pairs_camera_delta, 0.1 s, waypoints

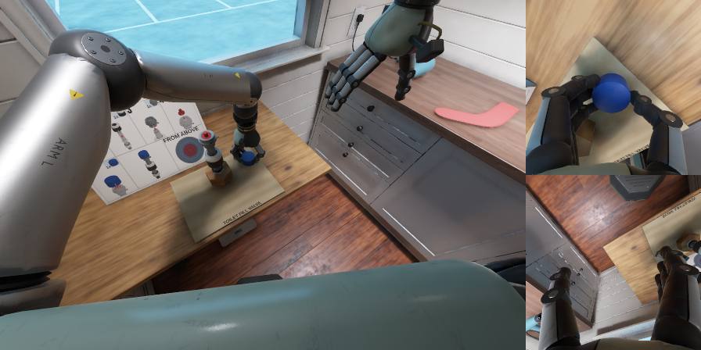R 220 -167 391, 0 57 82, -99 9 -6, 126, tips 0 -75 145, 23 74 147, 0 74 147, -23 74 147. L -55 -70 730, -1 57 82, 94 28 -18, 49, tips 0 31 144, 23 -27 146, 0 -35 146, -23 -27 145. Camera 1436, 0 -57 -82

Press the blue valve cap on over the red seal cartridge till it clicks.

R: position x=+0 y=+0 z=+0 rotation rx=+0.0 ry=+0.1 rz=+0.2 | L: position x=-2 y=-12 z=-16 rotation rx=-0.1 ry=+0.0 rz=-0.1 grip=-14 thumb thumb_x=+0 thumb_y=-21 thumb_z=-6 index index_x=+0 index_y=+9 index_z=-2 middle middle_x=+0 middle_y=+19 middle_z=-3 ring ring_x=+0 ring_y=+8 ring_z=-1
